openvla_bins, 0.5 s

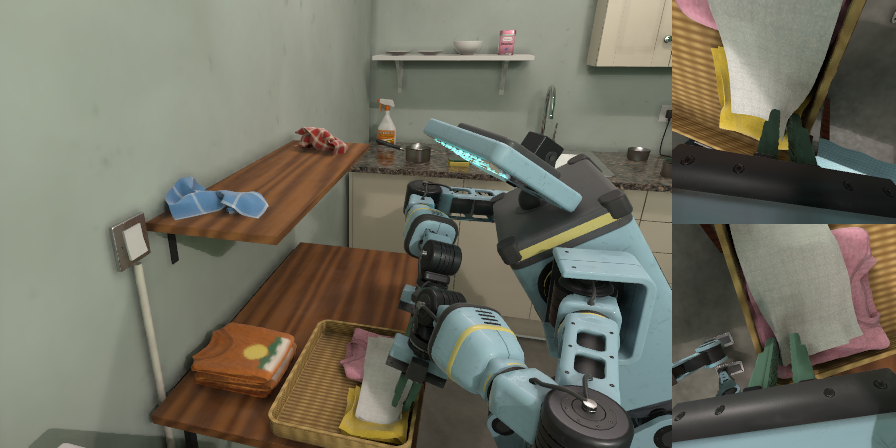R 175 270 1051, -26 95 19, -93 -30 21, 16. L 126 340 888, -29 91 30, 92 35 -17, 12. Base. Camera 1491, -1 -93 -37

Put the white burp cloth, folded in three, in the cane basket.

123 128 130 123 131 111 71 131 126 127 123 130 115 27 128 128 128
